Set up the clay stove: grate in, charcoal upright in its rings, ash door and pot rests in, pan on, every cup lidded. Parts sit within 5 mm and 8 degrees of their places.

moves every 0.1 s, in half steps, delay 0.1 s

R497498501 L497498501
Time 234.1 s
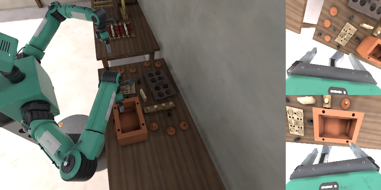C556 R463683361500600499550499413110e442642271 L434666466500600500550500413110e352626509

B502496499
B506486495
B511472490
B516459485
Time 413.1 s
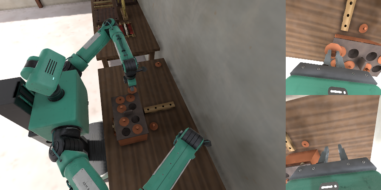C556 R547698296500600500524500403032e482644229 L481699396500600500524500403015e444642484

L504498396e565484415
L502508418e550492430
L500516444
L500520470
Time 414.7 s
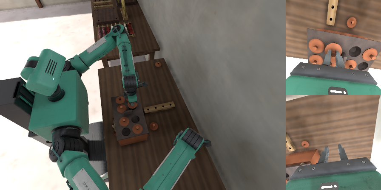C556 R547698296500600500524500403032e482644229 L482704373500600500524500403015e460639463

hold
L496508502
L496518502
L496522500
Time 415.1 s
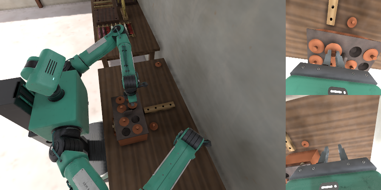C556 R547698296500600500524500403032e482644229 L482705373500600500524500403015e461640463

L496522500
L496520502
L496516502500500500517
hold
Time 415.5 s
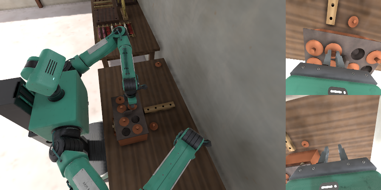C556 R547698296500600500524500403032e482644229 L482710373500600500524500403015e462642463

hold
hold
hold
L498486502
L498472502
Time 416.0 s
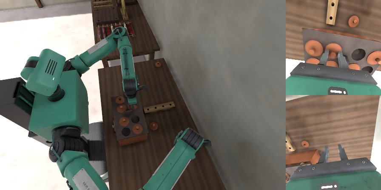C556 R547698296500600500524500403032e482644229 L482710373500600500524500403032e462643463

L500464506
L503464514500500500508
L511478537500500498500e480492526
L521492560500500496500e470502546
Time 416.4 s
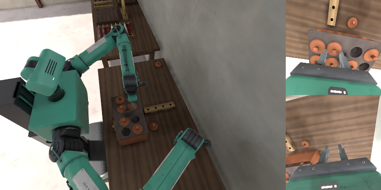C556 R547698296500600500524500403032e482644229 L483704377500600500524500403040e459640466

L529504585500500496500e461516561
L534512599500500496500e455524567
L536520603502500494500
L534524601502500494500
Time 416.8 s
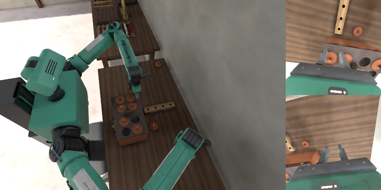C556 R547698296500600500524500403032e482644229 L491706396504600501524500403040e449644480

L534526601502500494500
L536528601502500494500
R498498502 L536528601e456526545
L536526601502500494500e457526541
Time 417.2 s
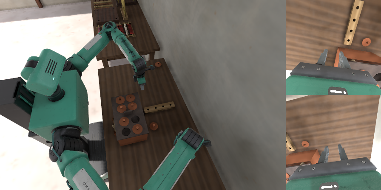C556 R547698296500600500524500403032e482644228 L499712418507600501524500403040e439651492

L536526601e459528537
L536526601500498494500e461526531
L536526601502498494500e466520525
L536526599502500494500
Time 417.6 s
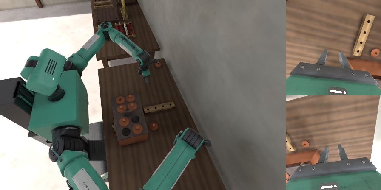C556 R547698296500600500524500403032e482644229 L506718437510599502525499403040e432655498

L536526599502500494500
L536526601502500494500
L536526601502500494500
L536526601502500494500e489514507
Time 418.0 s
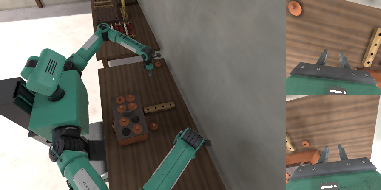C556 R547698296500600500524500403032e482644229 L514723459514599503524500403040e426660502

L536526601502500494500
L536524599502500494500
L536526599502500494500
L536526599502500494500
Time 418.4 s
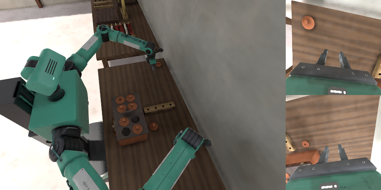C556 R547698296500600500524500403032e482644229 L523730484518598504524500403040e424665504

L536526599500500494500e519520493
L536526599500500494500e523516490
L536524597502500494500
L537524593502500494500
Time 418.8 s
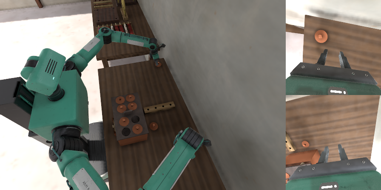C556 R547698296500600500524500403032e482644229 L531736503521598504524499403040e426668503

L530524581502498494500
L523522560
L513518535
L507518513502500498500
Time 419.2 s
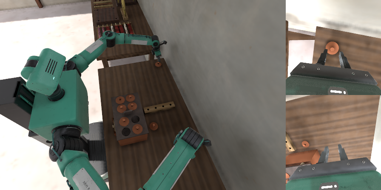C556 R547698296500600500524500403032e482644229 L537741519523597505525499403040e432673500

L502514502
L500508500
L498502500
hold
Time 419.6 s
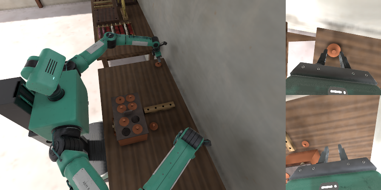C556 R547698296500600500524500403032e482644228 L537744520524597506525500403040e433675499

L498498498
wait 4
L498496496
hold
hold
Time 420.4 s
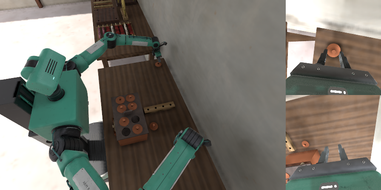C556 R547698296500600500524500403032e482644228 L537744519524597506525500403040e433675499

hold
L498506496
L496518494
L496532494
L496540496e511518493
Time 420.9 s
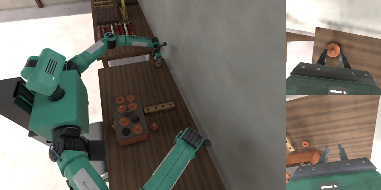C556 R547698296500600500524500403032e482644229 L537746519524597506525500403040e433676499

L498536496500502500500e509514491
L498524498e509514493
L498510498e509506493
hold
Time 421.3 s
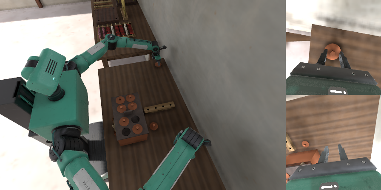C556 R547698296500600500524500403032e482644228 L537754518524597506524500403040e434679498

hold
L496500500500500500466
hold
hold
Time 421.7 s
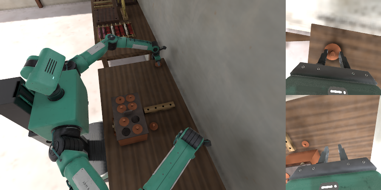C556 R547698296500600500524500403032e482644228 L537754518524597506524500403028e435679498

hold
L498494498
L498484498
L496470494
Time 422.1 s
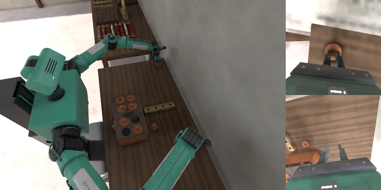C556 R547698296500600500524500403032e482644228 L537754518524597506524500403015e434679498

L490456473
L484446447
L476448422
L471456407498500500500
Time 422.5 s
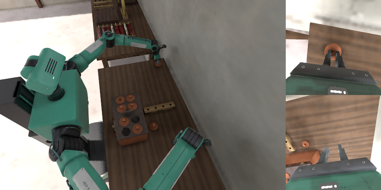C556 R547698296500600500524500403032e482644228 L535745510524597506524500403015e431674500

L470462401e481472509
L470462397e488474505
L468462397e490478503
L470462399e496476500
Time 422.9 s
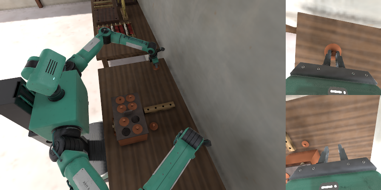C556 R547698296500600500524500403032e482645229 L529737489524597506524500403015e425669503

L470464399
L470462399
L470462399
L470462399e519478487
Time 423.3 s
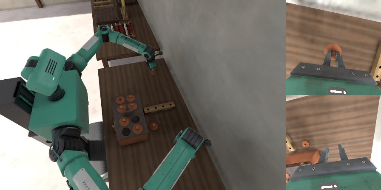C556 R547698296500600500524500403032e482644229 L522729468524597506524500403015e424664503

L470462399e521474486
L468462399e527478482
L468462399e532476478
L470462401e536476475
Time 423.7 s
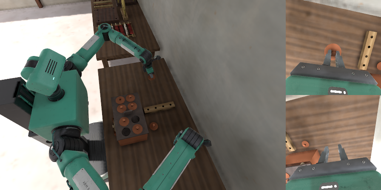C556 R547698296500600500524500403032e482644229 L516721446524597506524500403015e428659500

L470462399e541474469
L470464401e543472465
L470462401e545474461
L470462401e548472456
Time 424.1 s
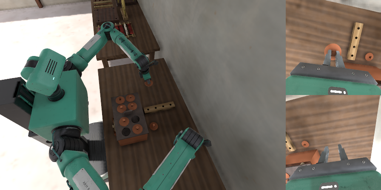C556 R547698296500600500524500403032e482644229 L510714425524597506524500403015e436653494

L470462399e548468452
L468462399e548468446
L468466401e549468440
L470468401e547468438
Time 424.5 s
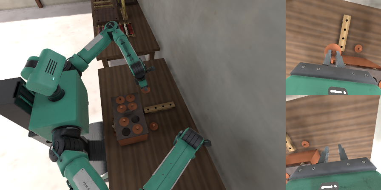C556 R547698296500600500524500403032e482644229 L503706403524597506524500403015e446646484

L468468399498500500500e548470432
L468468399e546472427
L468470399e542472421
L468472399e539472417
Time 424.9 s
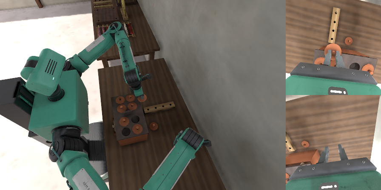C556 R547698296500600500524500403032e482644229 L497700381524597506524500403015e456638469

L468476399e537474413
L468484401e535480410
L471498409e531488416
L474510424
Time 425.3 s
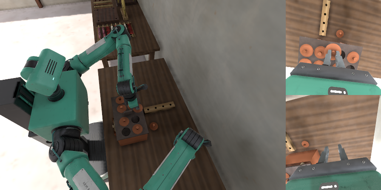C556 R547698296500600500524500403032e482644229 L490696359524597506524500403015e464632450

L482524450
L490532477
L496528494
L498520500
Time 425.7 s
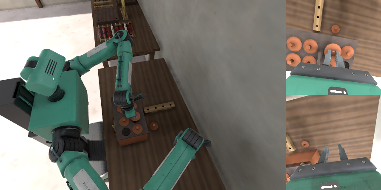C556 R547698296500600500524500403032e482644229 L488701350524597506524500403015e469633439

L496512502
L496506502
hold
hold
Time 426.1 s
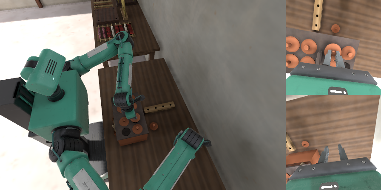C556 R547698296500600500524500403032e482644229 L488704350524597506524500403015e470635438

hold
hold
L498498502
L498498504
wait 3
L498508502
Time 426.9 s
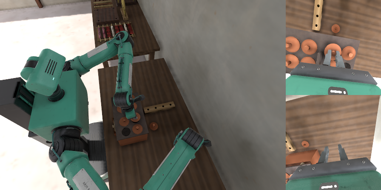C556 R547698296500600500524500403032e482644229 L488704350524597506524500403015e469635438

L498516502
L496520500
L496520500
L496520502
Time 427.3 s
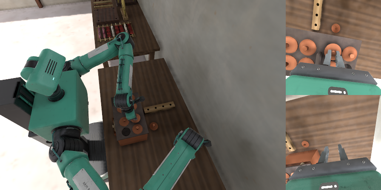C556 R547698296500600500524500403032e482644229 L488708350524597506524500403015e470636438

L498516502500500500517
L498508502
hold
hold
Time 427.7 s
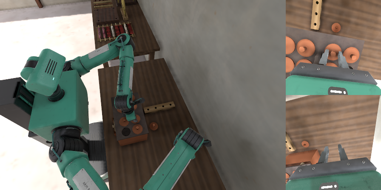C556 R547698296500600500524500403032e482644229 L488711350524597506524500403032e471638438

L498496500
L500484502
L502474502500498502500
L510476505498490506500
L521484508497482510500
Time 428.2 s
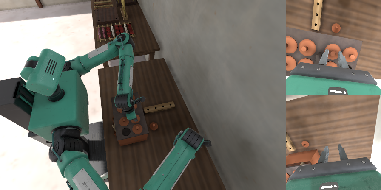C556 R547698296500600500524500403032e482644229 L488707350523597506525500403032e471637438

L533496511495474514500e504514506
L541506511493470517500e506520506
L543510513490468519500
L543508511491468517500
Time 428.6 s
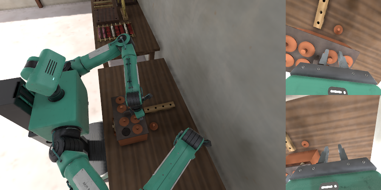C556 R547698296500600500524500403032e482644229 L496707352510599505544500410032e471640439

L543508511489468517500
L543508509489468517500
L543510509487468515500
L543512509487468513500
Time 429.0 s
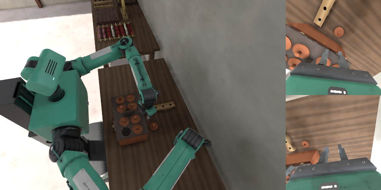C556 R547698296500600500524500403032e482644229 L506709354496600498564500423032e473646441

L545518510485468513500
L546524508485468513508
L540536507485472511500
L532548507487476507500e506540506
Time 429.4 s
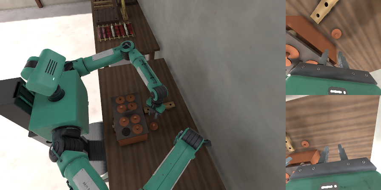C556 R547698296500600500524500403032e482644229 L516714355488598485581500441040e474655444

L518560505492486503500
L506566502
L498570502500500500500
L496570500
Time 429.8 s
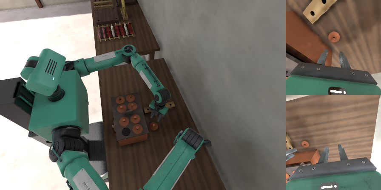C556 R547698296500600500524500403032e482644229 L520730356487597479585500448040e475666445

L496564500e505534492
L498556502e502526494
L498540502
L498526502
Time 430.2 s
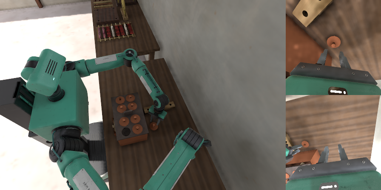C556 R547698296500600500524500403032e482644229 L520741356487597479585500448040e476670444

L498512502
L498506502
hold
hold
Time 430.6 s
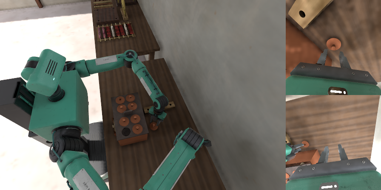C556 R547698296500600500524500403032e482644229 L520745356487597479585500448040e476673444

hold
L498508500
L496520502498498500500
L496534502
L498542502
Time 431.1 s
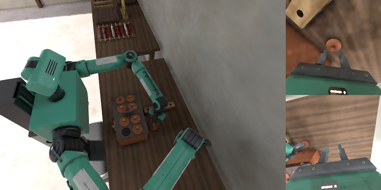C556 R547698296500600500524500403032e482645229 L520748356487597478586500449040e476674444

L498536500
L496524502
L496512502
hold
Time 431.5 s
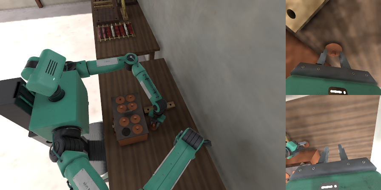C556 R547698296500600500524500403032e482645229 L520755356487597478586500449040e476679443

hold
L498498500500500500466
hold
L498498502
hold
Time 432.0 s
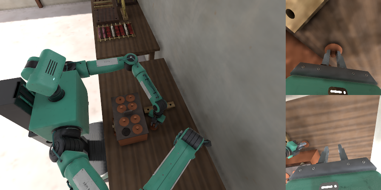C556 R547698296500600500524500403032e482644229 L520755356487597478586500449016e476680443

L498496502
L498486502
L498468502
L498438500e500462504
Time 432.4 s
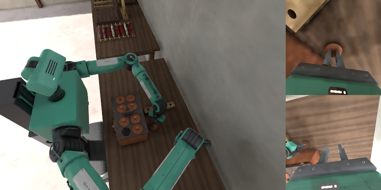C556 R547698296500600500524500403032e482645229 L520753356487597478586500449015e476679444

L498412500
L500396502
L498390502
L498388502e496440498
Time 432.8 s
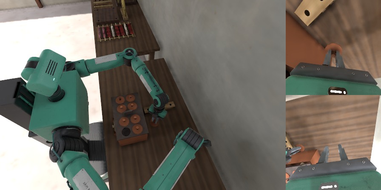C556 R547698296500600500524500403032e482645229 L520735356487597479586500449015e476670445

L498388500
L494392498500502500500
L485404493500506500500
L465426481500516500500
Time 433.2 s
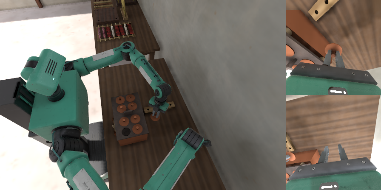C556 R547698296500600500524500403032e482644229 L519711356487597479585500448015e474657445

L444448470500526500500
L431466460500532500500e502480478
L423472458500536500500e504482474
L421480456500538500500e506490470
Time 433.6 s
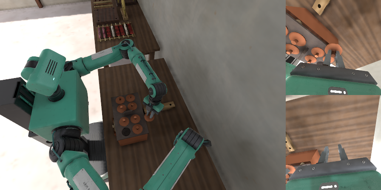C556 R547698296500600500524500403032e482644229 L507701349483597482573500432015e474651442

L421484456498538500500e506494470
L421490456500538500500
L421494456500538500500
L423500458500538502500
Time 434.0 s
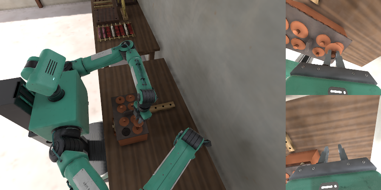C556 R547698296500600500524500403032e482644229 L491699339479597488551500414015e475648436

L429504460500534502500
L440508467500528500500
L456512476498522500500
L473516488498512500500
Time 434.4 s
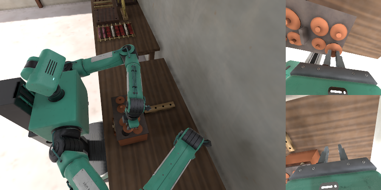C556 R547698296500600500524500403032e482644229 L477700331476597493529500404015e477650427

L484518495500506500500
L492514499
L496508500
hold
